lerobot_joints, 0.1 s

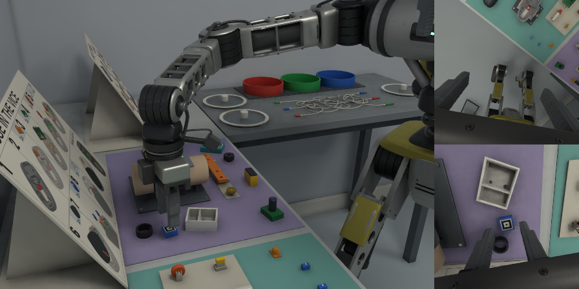R joints 79 36 -89 68 -96 82 47, 548 -248 46, 0 0 -100, 26 97 0, 40. L joints 141 32 -109 94 -47 98 -122, 382 130 391, 0 0 -100, 0 -100 0, 110. Torso joints 343. Base. Camera 888 267 454, -61 -68 -41, -74 67 -1
{"right_j1.pos": 79.4, "right_j2.pos": 36.5, "right_j3.pos": -89.3, "right_j4.pos": 68.2, "right_j5.pos": -95.7, "right_j6.pos": 81.7, "right_j7.pos": 46.9, "right_grip.pos": 36, "left_j1.pos": 141.4, "left_j2.pos": 31.7, "left_j3.pos": -109.0, "left_j4.pos": 94.0, "left_j5.pos": -47.0, "left_j6.pos": 97.9, "left_j7.pos": -122.0, "left_grip.pos": 100, "t1.pos": 342.9, "forward.pos": 0.0, "left.pos": 0.0, "turn_left.pos": 0.0}

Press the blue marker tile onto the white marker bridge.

{"right_j1.pos": 79.3, "right_j2.pos": 36.7, "right_j3.pos": -89.3, "right_j4.pos": 68.5, "right_j5.pos": -95.8, "right_j6.pos": 81.6, "right_j7.pos": 46.8, "right_grip.pos": 36, "left_j1.pos": 141.4, "left_j2.pos": 31.8, "left_j3.pos": -109.0, "left_j4.pos": 94.0, "left_j5.pos": -47.0, "left_j6.pos": 97.9, "left_j7.pos": -122.0, "left_grip.pos": 100, "t1.pos": 342.9, "forward.pos": -0.2, "left.pos": 0.0, "turn_left.pos": 0.0}
